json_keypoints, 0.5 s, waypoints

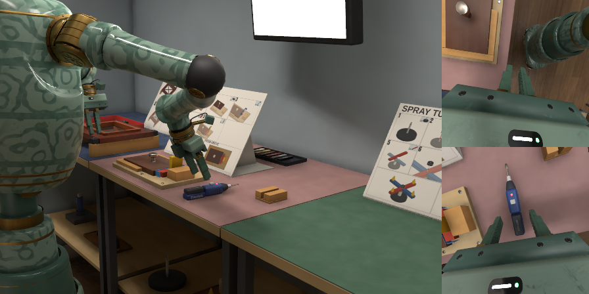R 369 -336 75, 39 -14 -91, -33 -95 1, 57. L 375 129 135, -11 -36 -93, -95 32 -1, 15. Base. Camera -733 -1250 486, 77 59 -23, 61 -79 1
{"right": {"points": [322.2, -319.6, 184.3, 381.3, -300.0, 74.7, 356.2, -372.6, 75.1]}, "left": {"points": [387.5, 172.1, 246.0, 358.0, 134.3, 134.6, 391.3, 123.0, 135.1]}, "base": [0.0, 0.0, 0.000]}

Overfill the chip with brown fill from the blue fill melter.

{"right": {"points": [344.6, -325.6, 142.1, 403.3, -307.0, 32.2, 376.9, -379.1, 32.8]}, "left": {"points": [387.9, 171.9, 245.8, 358.3, 134.2, 134.4, 391.6, 122.9, 134.9]}, "base": [0.0, 0.1, 0.000]}
